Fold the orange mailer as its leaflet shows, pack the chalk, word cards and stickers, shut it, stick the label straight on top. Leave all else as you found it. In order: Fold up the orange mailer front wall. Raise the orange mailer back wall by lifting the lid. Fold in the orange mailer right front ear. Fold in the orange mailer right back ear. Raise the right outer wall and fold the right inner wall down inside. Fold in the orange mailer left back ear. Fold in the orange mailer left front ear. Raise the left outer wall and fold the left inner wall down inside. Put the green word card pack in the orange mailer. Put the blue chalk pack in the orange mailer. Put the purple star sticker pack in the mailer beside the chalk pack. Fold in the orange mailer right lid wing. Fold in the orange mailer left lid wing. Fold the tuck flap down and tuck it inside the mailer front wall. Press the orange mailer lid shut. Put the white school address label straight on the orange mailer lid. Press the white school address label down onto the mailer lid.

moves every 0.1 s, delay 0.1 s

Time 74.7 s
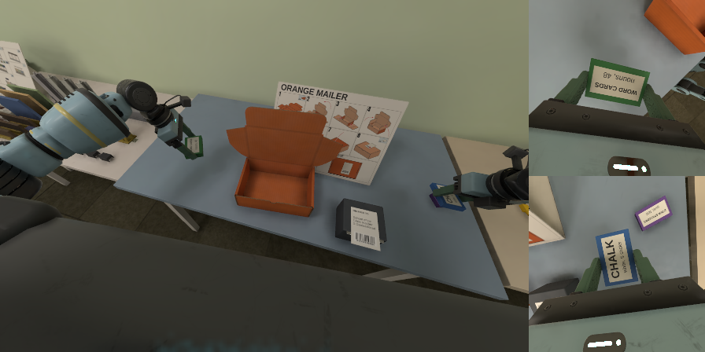C555 R631614313509594534597500474055e642539224 L436615359533594509526500403089e379565292 E510555

B480496505
B491499502
hold
hold
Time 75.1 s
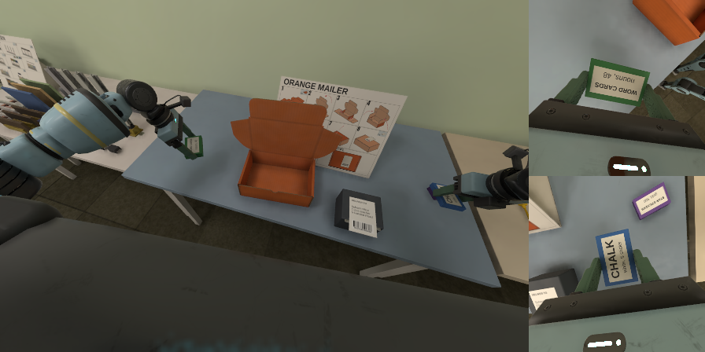C555 R631614313509594534597500474055e642539222 L436615359533594509526500403089e378565289 E510555

hold
hold
hold
hold
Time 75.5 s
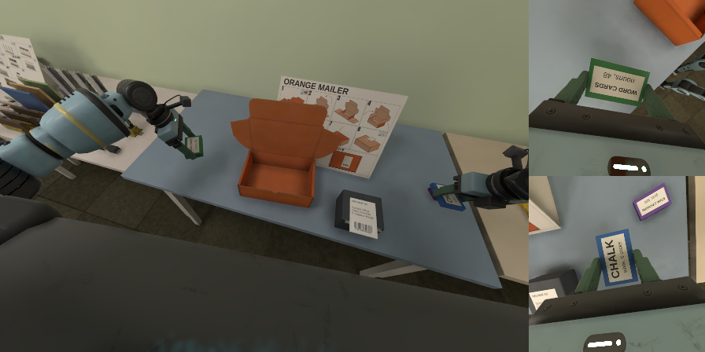C555 R631614313509594534597500474055e642539222 L436615359533594509526500403089e378565288 E510555

hold
R475501507
R450502515501499500500
R439502519501498499500
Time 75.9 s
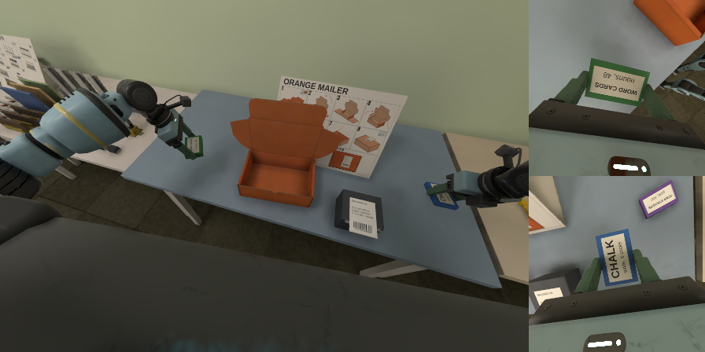C555 R624614315509594534597500474055e642539224 L436615359533594509526500403089e378565288 E510555

R439502518e488493542
R439501517501499500500e485493544
R440502517502499500500e481494545
R440503517502498500500
